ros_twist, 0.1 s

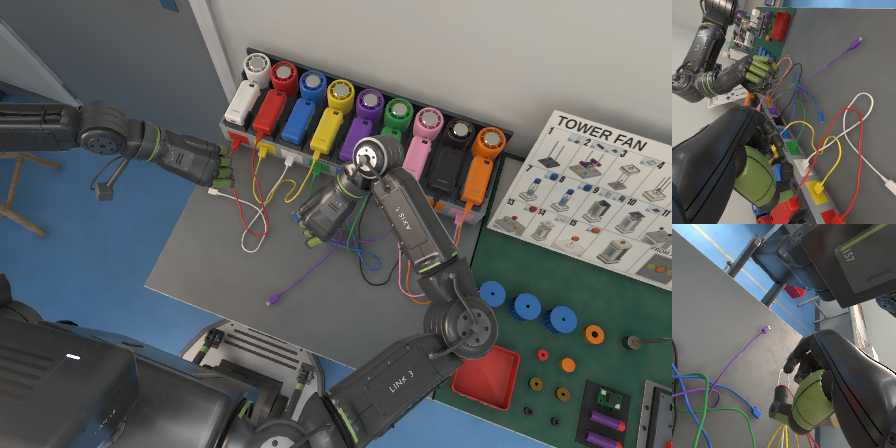R 416 -124 131, 9 29 -95, -96 29 0, 8, tips 18 30 107, 18 63 108, 7 43 74, -10 40 66, -22 39 59. L 440 91 185, 47 -8 -88, 17 98 0, 10, tips 17 -29 106, 18 -65 108, 7 -43 74, -10 -40 66, -21 -39 60. Base. Camera 174 -241 951, 30 10 -95, 34 -94 1

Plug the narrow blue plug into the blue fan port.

right_twist: {linear: {x: 0.000, y: 0.000, z: 0.000}, angular: {x: 0.00, y: 0.00, z: 0.00}}
right_gripper: {position: 0.008}
right_thumb: {thumb_x: 0.000, thumb_y: 0.000, thumb_z: 0.000}
right_index: {index_x: 0.000, index_y: 0.000, index_z: 0.000}
right_middle: {middle_x: 0.000, middle_y: 0.000, middle_z: 0.000}
right_ring: {ring_x: 0.000, ring_y: 0.000, ring_z: 0.000}
right_little: {little_x: 0.000, little_y: 0.000, little_z: 0.000}
left_twist: {linear: {x: 0.000, y: 0.000, z: 0.000}, angular: {x: 0.00, y: 0.00, z: 0.00}}
left_gripper: {position: 0.010}
left_thumb: {thumb_x: 0.000, thumb_y: 0.000, thumb_z: 0.000}
left_index: {index_x: 0.000, index_y: 0.000, index_z: 0.000}
left_middle: {middle_x: 0.000, middle_y: 0.000, middle_z: 0.000}
left_ring: {ring_x: 0.000, ring_y: 0.000, ring_z: 0.000}
left_little: {little_x: 0.000, little_y: 0.000, little_z: 0.000}
cmd_vel: {linear: {x: -0.002, y: 0.106}, angular: {z: 0.01}}
